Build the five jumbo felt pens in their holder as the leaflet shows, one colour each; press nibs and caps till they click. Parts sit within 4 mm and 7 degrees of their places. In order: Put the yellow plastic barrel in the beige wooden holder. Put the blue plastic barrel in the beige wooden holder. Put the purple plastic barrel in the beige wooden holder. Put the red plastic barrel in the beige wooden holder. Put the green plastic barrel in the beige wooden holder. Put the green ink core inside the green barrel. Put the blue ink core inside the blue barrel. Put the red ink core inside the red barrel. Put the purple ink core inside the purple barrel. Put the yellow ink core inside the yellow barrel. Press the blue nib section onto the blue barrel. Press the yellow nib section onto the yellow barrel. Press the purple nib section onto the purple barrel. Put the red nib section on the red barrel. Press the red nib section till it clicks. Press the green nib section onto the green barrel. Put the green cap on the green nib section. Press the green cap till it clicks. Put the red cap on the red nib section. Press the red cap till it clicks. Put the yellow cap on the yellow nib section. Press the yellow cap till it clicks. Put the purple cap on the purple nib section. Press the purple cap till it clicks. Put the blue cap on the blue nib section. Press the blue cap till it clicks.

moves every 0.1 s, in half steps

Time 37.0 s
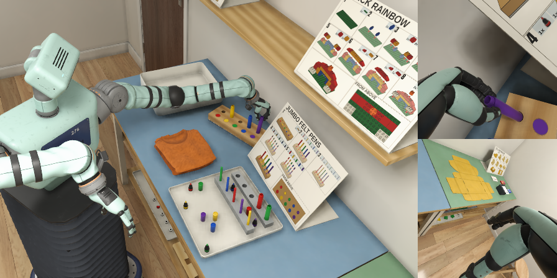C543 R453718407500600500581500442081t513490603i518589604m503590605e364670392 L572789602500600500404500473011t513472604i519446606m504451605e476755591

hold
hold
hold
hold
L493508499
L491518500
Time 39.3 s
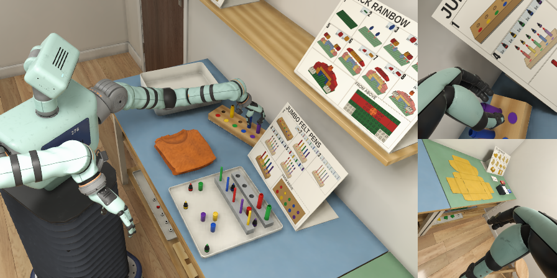C543 R453718407500600500581500442081t513490603i518589604m503590605e364670392 L561784586501600501402501480031t512482605i518438606m504439606e469761595

L453500407498512501500
L457498402498512501500
L463498400498512501500
L472498399498512501500
L478500398499514503500e518518463
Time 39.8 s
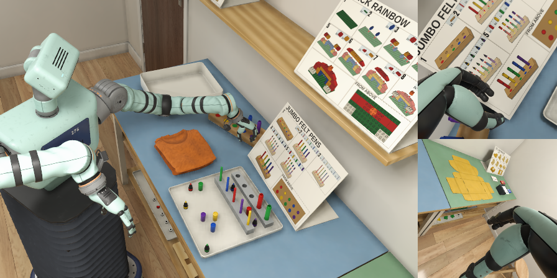C543 R453718407500600500581500442081t513490603i518589604m503590605e365670392 L552785560501600501400501491031t512482605i518439606m504439606e467767592

L484498397498514501500
L492498395498514501500
L500496397498512501500
L507496398498512501500
L514498398500514500500
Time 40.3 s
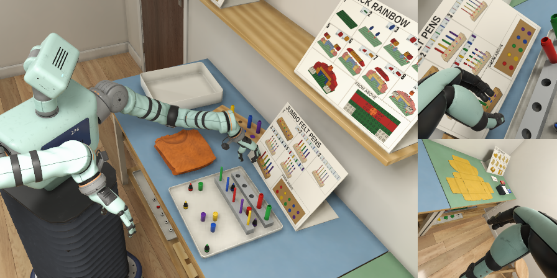C543 R453718407500600500581500442081t513490603i518589604m503590605e365670392 L552785531500600501400500503031t512482605i518439606m504439606e475770578

L520498400499512498500
L528496402497512499500
L532498405497512499500
L531500412499512498500
L529504424499510498500
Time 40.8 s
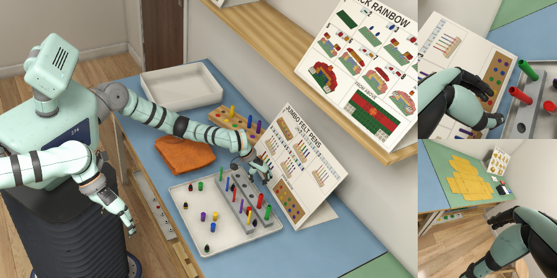C543 R453718407500600500581500442081t513490603i518589604m503590605e365670392 L561786504500600501401499514031t512482605i518439606m504439606e486767558

L521512447499506498500
L511518471
L503510489
L499502498
L498498501
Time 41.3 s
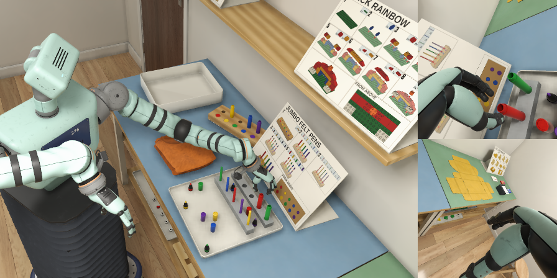C543 R453718407500600500581500442081t513490603i518589604m503590605e364670392 L563789498500600500401500516031t512482605i518439606m504439606e487765551

hold
L498498501
L498512501
L498526501
L498532501
L498528501
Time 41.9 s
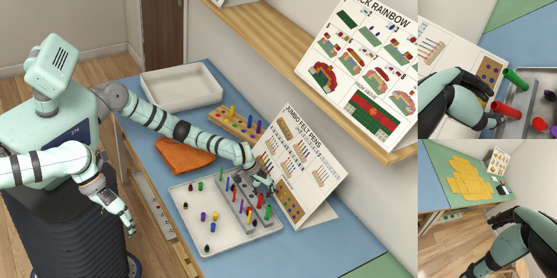C543 R453718407500600500581500442081t513490603i518589604m503590605e364670392 L564795498500600500401500516031t512482605i518439606m504439606e486767551

L497516502
hold
hold
hold
Lt501495500i500503500m499503500
hold
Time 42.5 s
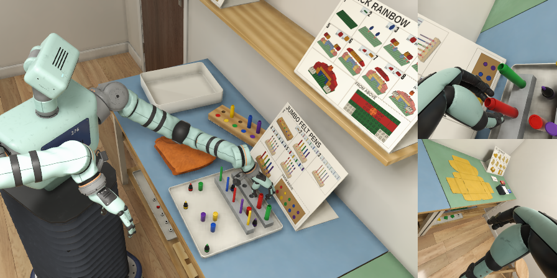C543 R453718407500600500581500442081t513490603i518589604m503590605e364670392 L563797498500600500401500516027t513480605i518440606m503440606e486768551

Lt501495500
Lt501494500i500503500m500503501
Lt501494500m500503501
Li500503500
Li500503500m500504500
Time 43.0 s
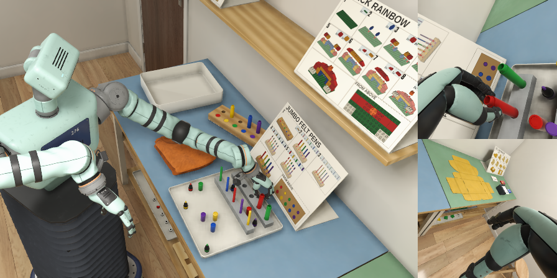C543 R453718407500600500581500442081t513490603i518589604m503590605e364670392 L564797498500600500401500516016t514473605i518444606m503444606e486768551

Lm500504499
Lt500498499i500503500m500504499
Lt500496499m500504499
Lt500494499m500504500
Lt500493499
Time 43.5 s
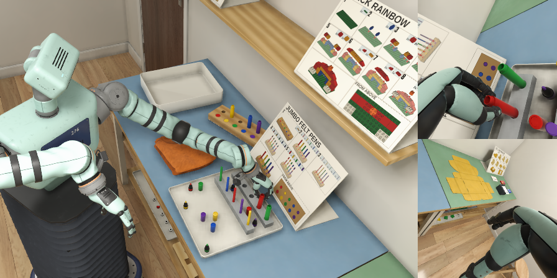C543 R453718407500600500581500442081t513490603i518589604m503590605e364670392 L564797498500600500401500516011t513471604i518445606m503450606e486768551

L497494499i501503500
L497486499t499494499m501502499
L498476501
L498464501
L498456501
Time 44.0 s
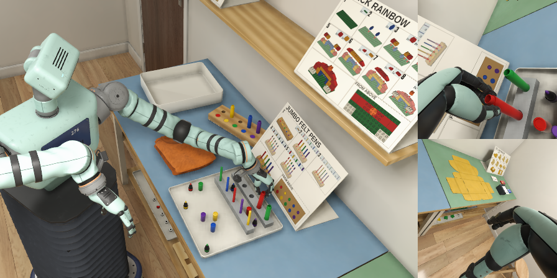C543 R453718407500600500581500442081t513490603i518589604m503590605e364670392 L564792498500600500401500516010t512470605i520445607m504450606e487767551

L498460501
L497470499
L496482500
hold
L498496501
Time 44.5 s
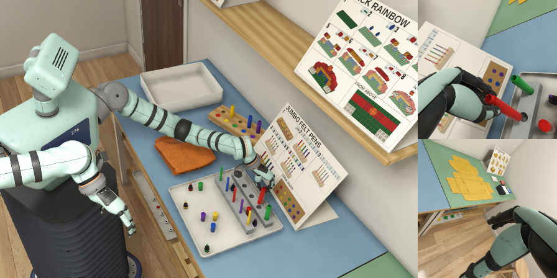C543 R453718407500600500581500442081t513490603i518589604m503590605e364670392 L563787498500600500401500516010t512470605i520445607m504450606e488765550

hold
L497496502
L493492513
L491488530500498500500
L487484555499492498500
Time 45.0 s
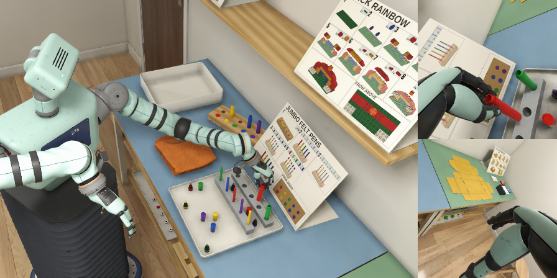C543 R453718407500600500581500442081t513490603i518589604m503590605e364670392 L563786503501600500401501515010t512470605i520445607m504450606e487765553

L479484578497490499500
L475482591497488499500
L475482599500488500500
L475482603500488500500
L475480603499486498500
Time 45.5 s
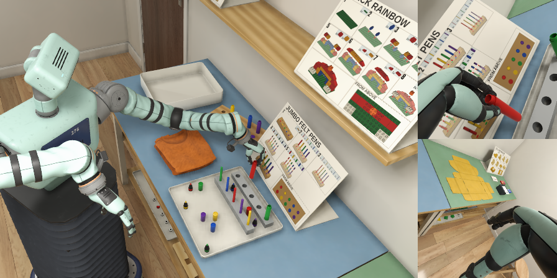C543 R453718407500600500581500442081t513490603i518589604m503590605e364670392 L556781530502600498400502503010t512470605i520445607m504450606e480768572

L474480601499486498500
L472480602500486500500
L472480602500486500500
L474482601500488500500
L474482601500488500500
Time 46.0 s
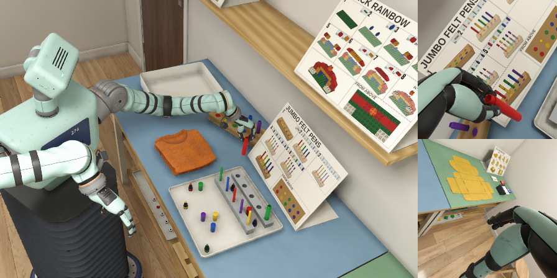C543 R453718407500600500581500442081t513490603i518589604m503590605e364670392 L550777558504600497400504491010t512470605i520445607m504450606e469767590

L475480603499486498500
L475480603499486498500
L472482602500486500500
L472480602502486499500
L473480600501486497500
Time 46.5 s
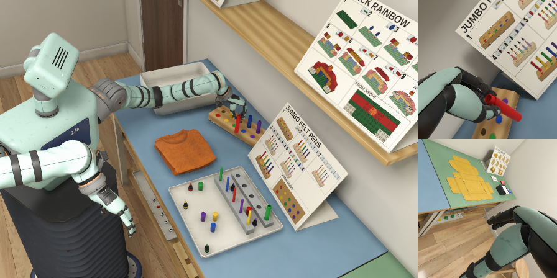C543 R453718407500600500581500442081t513490603i518589604m503590605e365670392 L544773584505600497402505479010t512470605i520445607m504450606e457765602

L474482601499486498500e468498520
L474482601500486500500e473498517
L475482599499482498500
L475482596499480498500
L474484597501484497500
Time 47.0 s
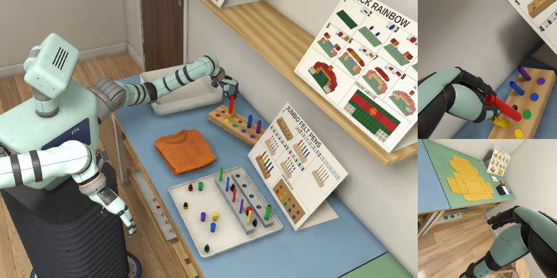C543 R453718407500600500581500442081t513490603i518589604m503590605e365670392 L537768614508600496407506463010t512470605i520445607m504450606e448764607

L473488600502490499500
L473498600500492500500
L475514591499490498500
L482544563
L491568530
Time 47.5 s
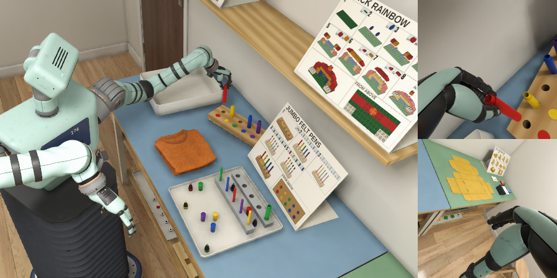C543 R453718407500600500581500442081t513490603i518589604m503590605e365670392 L531775637509599495410506457010t512470605i520445607m504450606e443763610

L496562509
L497544502
L497520499
L496502497
hold
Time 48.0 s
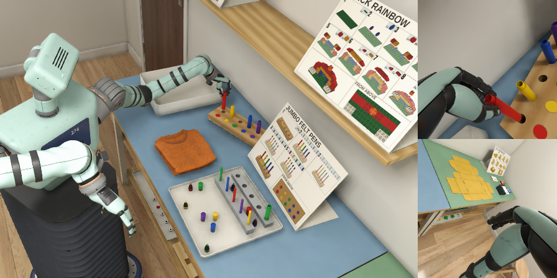C543 R453718407500600500581500442081t513490603i518589604m503590605e365670392 L531783637509599496410507457010t512470605i520445607m504450606e441768607

hold
L500508500
L502518499e505512488
L500518500
L498514501
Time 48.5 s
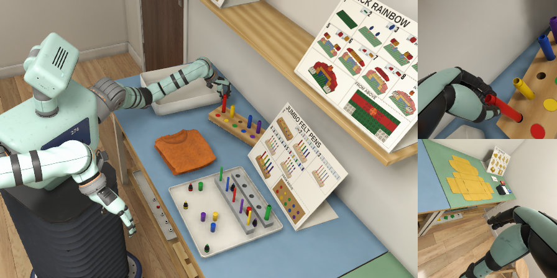C543 R453718407500600500581500442081t513490603i518589604m503590605e365670392 L532787637509599496410507457010t512470605i520445607m504450606e442770606

L498512501
L497508499
L497502499
L497498499
hold
hold
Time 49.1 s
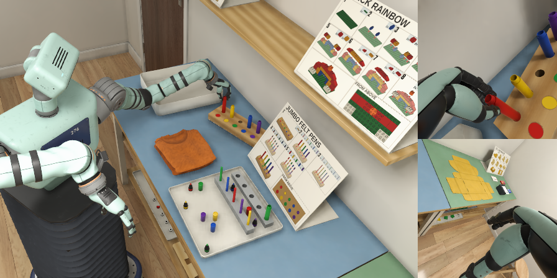C543 R453718407500600500581500442081t513490603i518589604m503590605e365670392 L532790637509599496410507457010t512470605i520445607m504450606e441771605

L497506499
L497518499
L496522500
L496520500
L497512499
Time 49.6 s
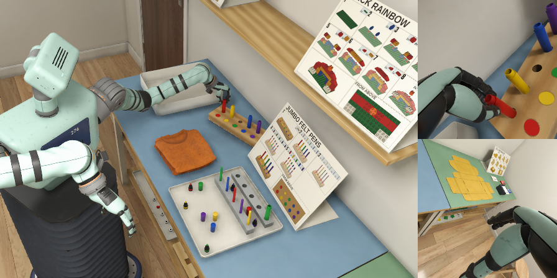C543 R453718407500600500581500442081t513490603i518589604m503590605e365670392 L531794637509599496410507457010t512470605i520445607m504450606e441773604

hold
hold
Lt499501500i500503500m500501500
Lt500501500i500501500m500501500
Li500499500m500499500
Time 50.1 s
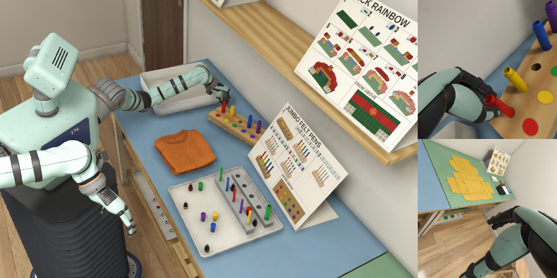C543 R453718407500600500581500442081t513490603i518589604m503590605e365670392 L531795637509599496410507457012t512472605i520445607m504450606e441773604

L498492501i500498500m500498500
L498478501t500501500i500497500m500497500
L498462497t500502500i500497500m500497500
L500444479t500506500i500495499m500495500
L507434459501504502500t500511500i499493499m500490500
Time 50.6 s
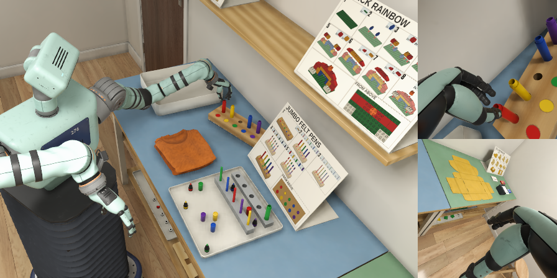C543 R453718407500600500581500442081t513490603i518589604m503590605e365670392 L532786634509599496410507457020t512475605i520440607m504445606e441771605

L515446432501510502500i498496499m500492500
L521460410501514502500t501506499i498499499m500495499
L524466402501514502500i499502499e527502487
L524468400500514500500e532502484
L522470399500514500500
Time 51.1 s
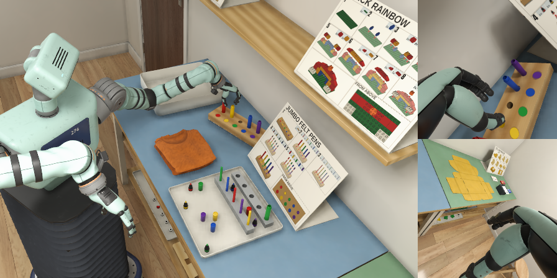C543 R453718407500600500581500442081t513490603i518589604m503590605e365670392 L539776609508600497405506469031t513483604i518439605m504439605e448769603

L522474399501514502500
L523478398499514503500
L523480398498514501500
L523482398500514500500
L523484398501514502500e549494468
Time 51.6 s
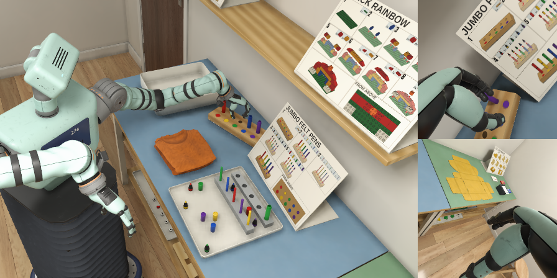C543 R453718407500600500581500442081t513490603i518589604m503590605e365670392 L546772581506600498402505481032t513483604i518439605m504439605e459767599

L522488396501514502500
L524490395500514500500
L523494398498514501500
L523498398498514501500
L523502398500514500500
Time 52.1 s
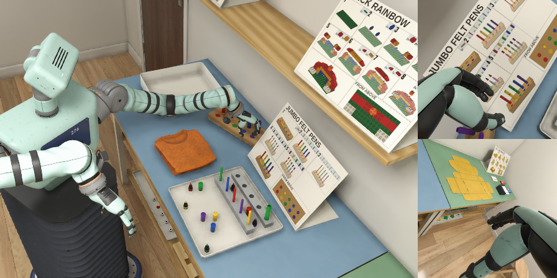C543 R453718407500600500581500442081t513490603i518589604m503590605e365670392 L553771552504600498400503494032t513483604i518439605m504439605e472765588

L523504398500514500500
L522506396500514500500
L522508396500514500500e538504429
L523512398498514501500
L523516398500514500500
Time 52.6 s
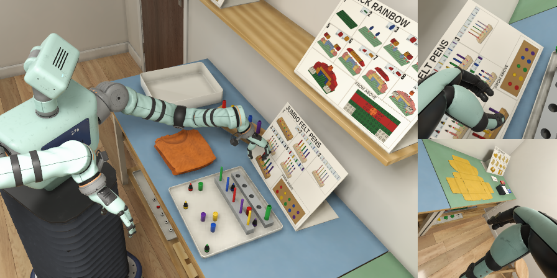C543 R453718407500600500581500442081t513490603i518589604m503590605e365670392 L560775523502600499400502507032t513483604i518439605m504439605e484764570

L522520399500514500500
L520524400500514500500
L522526399500514500500
L523526401500514500500
L520528409500514500500
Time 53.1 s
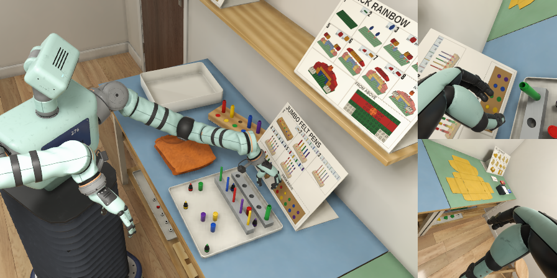C543 R453718407500600500581500442081t513490603i518589604m503590605e364670392 L567783496500600500402500520032t513483604i518439605m504439605e490761549

L517530420500514500500
L511530446
L505526472
L499514489
L497502499
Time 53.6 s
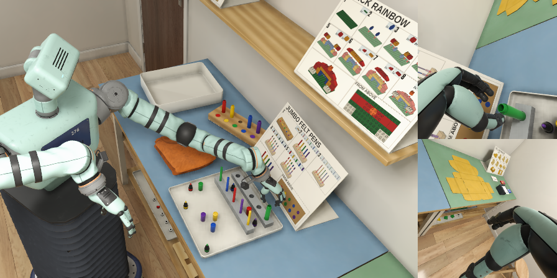C543 R453718407500600500581500442081t513490603i518589604m503590605e364670392 L569789485500600501403500525032t513483604i518439605m504439605e491759539

hold
hold
L497512499
L497528499
L497534499
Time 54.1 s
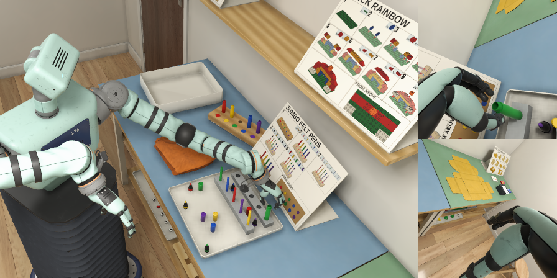C543 R453718407500600500581500442081t513490603i518589604m503590605e364670392 L570794485500600500403500525032t513483604i518439605m504439605e491760538

L497532502
L497516502
hold
L498496501
hold
Lt500495501i500503501m500503501
Lt500496501m499503501
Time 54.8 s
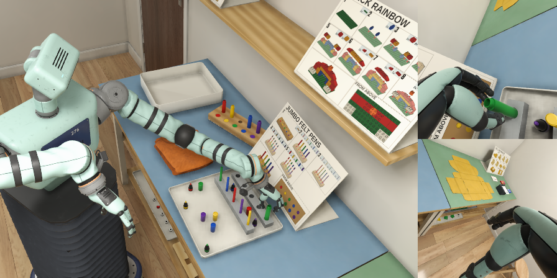C543 R453718407500600500581500442081t513490603i518589604m503590605e364670392 L570798485500600500403500525029t513481605i518440606m504440606e490761538

Lt500495501
Lt501493500i500503501m499503501
Lt501493499i500503500
Li500504500m500503500
Lt500497500i500505500m501504500
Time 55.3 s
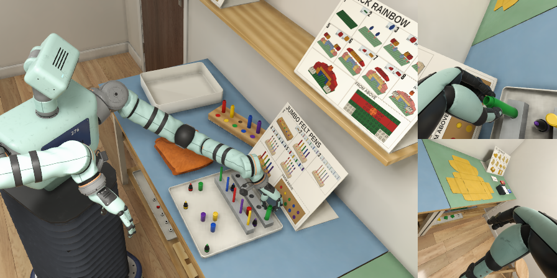C543 R453718407500600500581500442081t513490603i518589604m503590605e364670392 L570798485500600500403500525016t514473604i518444607m503444606e490761538

Li500504499m501504499
Lt500497500i500506499m500504500
Lt500495499i500506499m500504499
Lm500504499
Lt499495499
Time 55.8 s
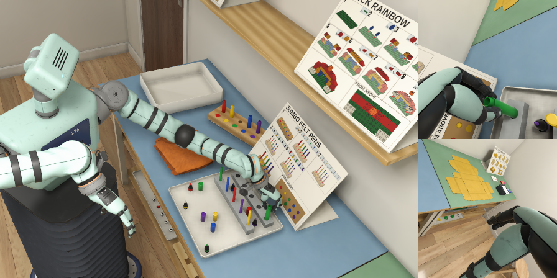C543 R453718407500600500581500442081t513490603i518589604m503590605e364670392 L570798485500600500403500525012t513473605i518447607m503450606e490761538

hold
Lm500503500
L496486500
L496474500
L498462501
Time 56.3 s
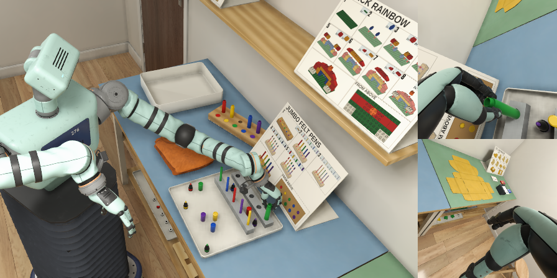C543 R453718407500600500581500442081t513490603i518589604m503590605e364670392 L569794485500600500403500525012t512473605i518448607m503451606e490761539

L498456501
L497462502
L497470499
L497482499
hold
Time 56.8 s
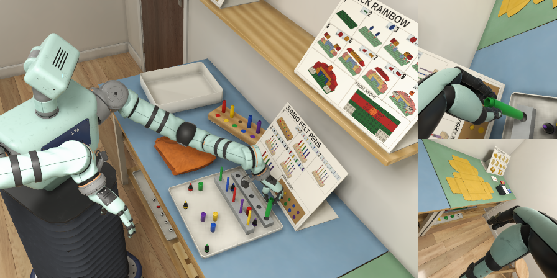C543 R453718407500600500581500442081t513490603i518589604m503590605e364670392 L569787485500600500403500525012t512473605i518448607m503451606e492758538

hold
L496492514
L493486529500496500500
L491484553500492500500
L489484575500490500500
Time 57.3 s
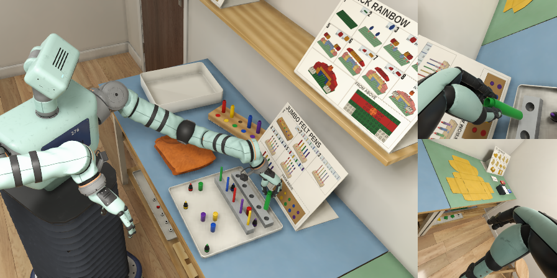C543 R453718407500600500581500442081t513490603i518589604m503590605e364670392 L568785494500600500402500521012t512473605i518448607m503451606e491760544

L485484588500490500500
L485482597500488500500
L485480600500486500500
L485480600501486502500
L486480602501488502500e483496569
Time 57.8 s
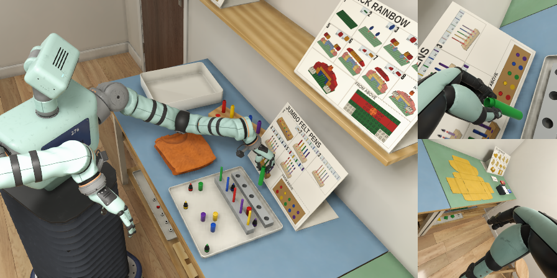C543 R453718407500600500581500442081t513490603i518589604m503590605e364670392 L565781521500600500400500509011t512473605i518448607m503451606e486764562

L486480602501488502500
L485480600500486500500
L485480600500486500500
L485480600501486502500
L485480600501486502500
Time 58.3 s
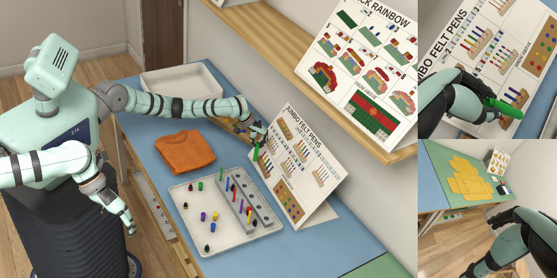C543 R453718407500600500581500442081t513490603i518589604m503590605e364670392 L561776549500600499400500496011t512473605i518448607m503451606e480762581

L484480598501486502500
L485482597503488501500
L486480599502488499500
L484480598500486500500
L484480598503486501500
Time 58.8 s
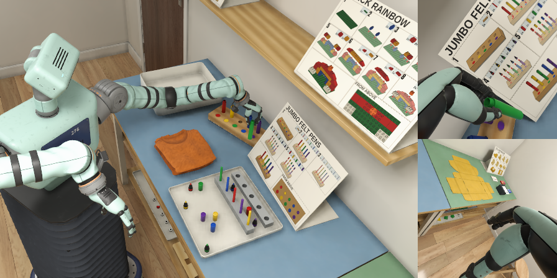C543 R453718407500600500581500442081t513490603i518589604m503590605e364670392 L557772577500600499401500484011t512473605i518448607m503451606e471759594

L485480597503486501500
L484480596500484500500
L485484593500480500500e485494518
L485486593502484499500
L484488596502490499500
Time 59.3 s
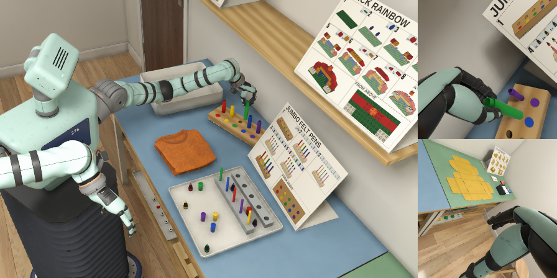C543 R453718407500600500581500442081t513490603i518589604m503590605e365670392 L554768604500600499405500470011t512473605i518448607m503451606e466756601

L484500596503490501500
L487518587503490501500
L490544556
L493566524
L497560506
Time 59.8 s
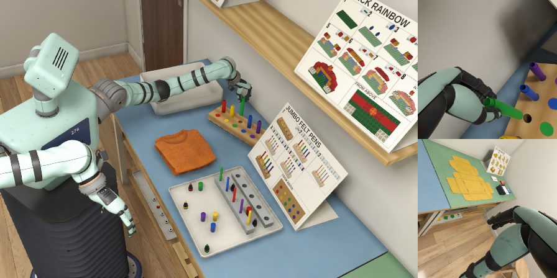C543 R453718407500600500581500442081t513490603i518589604m503590605e365670392 L552779620500600500406500465011t512473605i518448607m503451606e461758604

L497540499
L496518497
hold
hold
hold
L498508501
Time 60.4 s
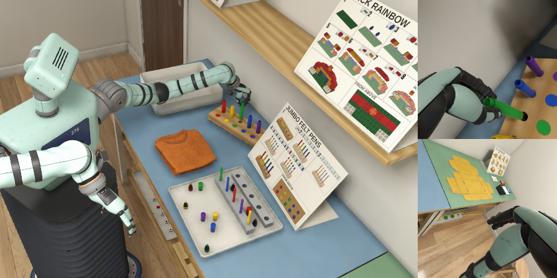C543 R453718407500600500581500442081t513490603i518589604m503590605e365670392 L552783620500600500406500465011t512473605i518448607m503451606e460760603

L498518501
L499518498
L497514499
L497510499
L497508499
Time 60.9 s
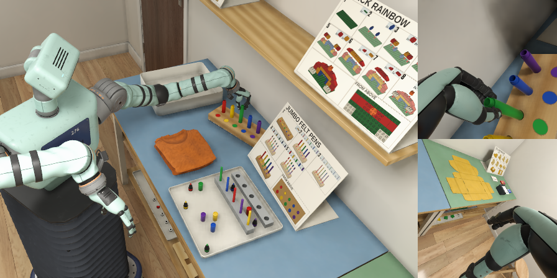C543 R453718407500600500581500442081t513490603i518589604m503590605e365670392 L552789620500600500406500465011t512473605i518448607m503451606e459762602

hold
L497498499
hold
hold
L496508500
L495518498
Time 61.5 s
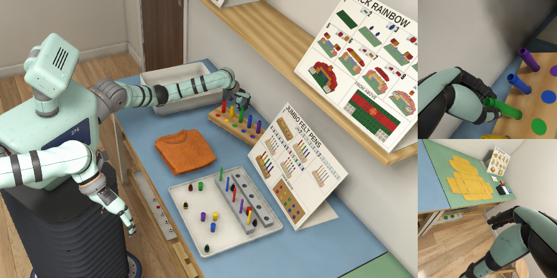C543 R453718407500600500581500442081t513490603i518589604m503590605e365670392 L552791620500600500406500465011t512473605i518448607m503451606e459763602

L496522497
L496520497
L496510497
hold
hold
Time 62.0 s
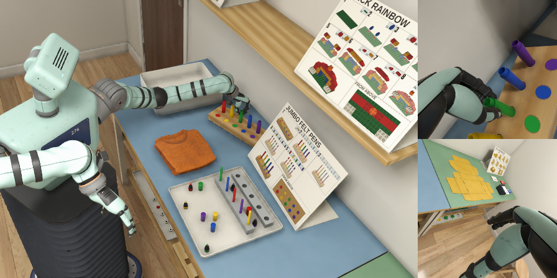C543 R453718407500600500581500442081t513490603i518589604m503590605e365670392 L552795619500600500406500465011t512473605i518448607m503451606e458765601

Lt500498499i500503499m500500499
Lt500499500i500501500m500500499
Lt500501500i500499500m500499500
Lt500501500i500498500
Lt500502500i500498500m500498501
Lt500502500i500497500m500497500
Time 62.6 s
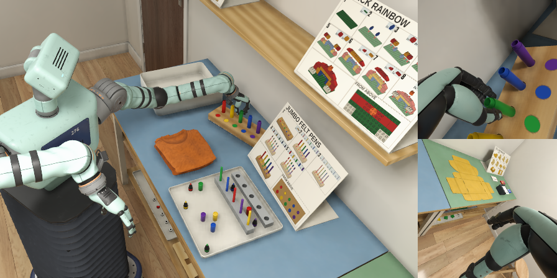C543 R453718407500600500581500442081t513490603i518589604m503590605e365670392 L552795619500600500406500465016t512476605i519446607m503449606e458765601

Lt500505500i500494500m500493500
Lt501504499i499495499m500493499
Lt501502499i499498499m500495499
hold
hold
Lt500499500i500501500
